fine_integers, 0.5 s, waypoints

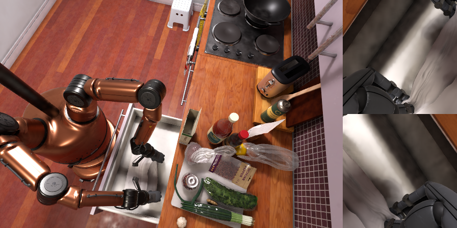R 555 230 734, 0 1 -100, 53 85 1, 4, tips 13 25 105, 18 43 106, 3 40 107, -11 39 102. L 411 330 735, 0 0 -100, -76 -65 0, 2, tips 12 -28 105, 16 -42 105, 3 -42 106, -10 -39 102. Camera 549 261 1833, -29 24 -93, 52 85 6
55537,23017,73437,-8685,-30167,-225,385,1262,2503,10492,1828,4291,10577,301,4005,10661,-1081,3856,10238,41093,32972,73452,28525,-13102,45,165,1174,-2766,10522,1573,-4169,10523,296,-4213,10573,-1041,-3875,10246

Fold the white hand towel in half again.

55404,22759,73825,-8676,-30164,-181,0,1472,4930,9608,1638,2951,9966,420,3189,10167,-1078,3919,10234,40986,33053,73902,28549,-13091,20,0,1450,-5241,9538,1612,-2851,9933,371,-3522,10228,-1040,-3859,10243
